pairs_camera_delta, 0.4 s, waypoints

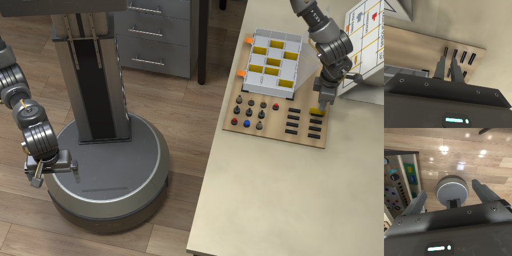R -383 146 1600, -1 57 82, -100 6 -5, 110. L 425 -76 1852, -1 57 82, -22 80 -56, 15. Base. Camera 1554, 1 -57 -82

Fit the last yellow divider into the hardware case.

R: position x=+0 y=+0 z=+0 | L: position x=+5 y=+17 z=+37 | base forward=+0 left=+0 turn_left=+0.0
